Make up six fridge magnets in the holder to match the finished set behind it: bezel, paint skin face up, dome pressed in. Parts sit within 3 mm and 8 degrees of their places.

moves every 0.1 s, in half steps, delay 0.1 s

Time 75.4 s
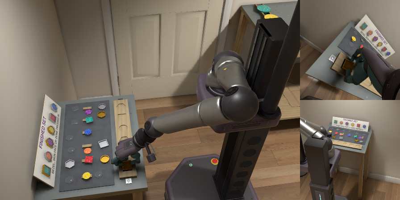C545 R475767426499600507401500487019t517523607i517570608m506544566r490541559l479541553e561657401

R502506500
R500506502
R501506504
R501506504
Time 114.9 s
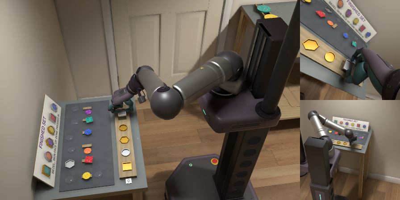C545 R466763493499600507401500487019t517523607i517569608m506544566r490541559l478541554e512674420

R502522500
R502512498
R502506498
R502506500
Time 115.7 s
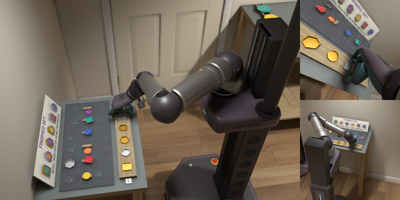C545 R466769492500600507401500489019t517523607i517569608m506544566r490541559l478541554e512678419

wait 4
Rt500501499i500498499
Rt501500500i500499500
Rt500498500i500502500
Rt500496500i500504500
hold
Rm500500503r500500502l500500502
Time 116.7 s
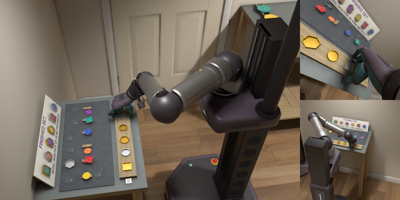C545 R466769492500600507401500489021t517521607i517571608m506544566r490541559l478541554e512678419

Rm500500505l500499504
Rt499501500m500500506
R500492502i499501500m500500505r500500502l501499503
R502482502r500500502l501499502
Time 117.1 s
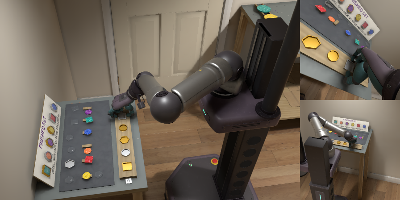C545 R466769492500600507401500489024t517519607i517573608m506543570r490541561l478540556e512678419

R495472495r500500502l501500501
R487466482r500500502l500500501
R463468456498498500500r500500502
R442480429
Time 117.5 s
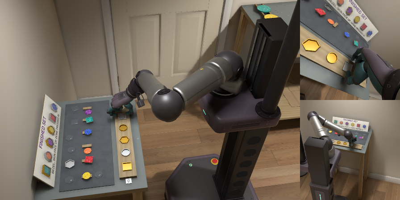C545 R466766492500600507401500489024t516520607i516574608m506543574r490541563l479539559e513675418

R424490406496496501500r500499501
R418496395496496501500r500499501e538480475
R415498392496496501500e531486480
R415498392496496501500e524488485
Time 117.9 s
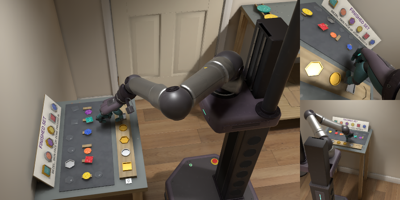C545 R454763476500600505401500487024t516520607i516574608m506543574r490540565l478539559e519669414

R415498394496496501500e513488494
R415498394496496501500e504492499
R415498394e500498500
R415498394496498501500e492506503
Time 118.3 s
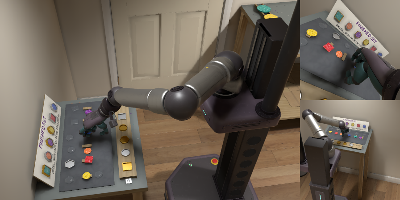C545 R439763457500600503401501485024t516520607i516574608m506543574r490540566l478539559e522667413

R418498397496496501500e487512506
R423500402496496501500e485518507
R434502419e483522507
R452506440e485526505
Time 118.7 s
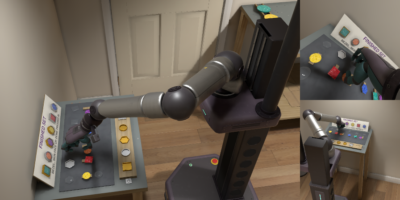C545 R424763439500600501401501483024t516520607i516574608m506543574r490540566l478539559e521668414

R473508466
R489508486498500500500
R497504496
hold
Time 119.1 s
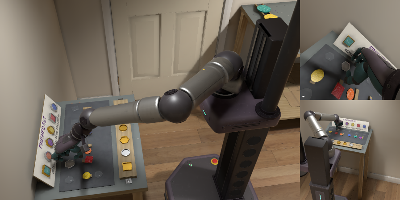C545 R418765430500600501402500483024t516520607i516574608m506543574r490540566l478539559e519672414

hold
hold
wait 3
R500516502
R500530502500502500500
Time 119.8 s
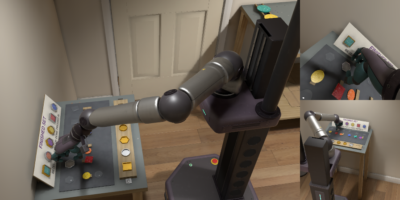C545 R418765430500600500402500483024t516520607i516574608m506543574r490540566l478539559e519672414

R501536504
R500526502
R502514502
hold
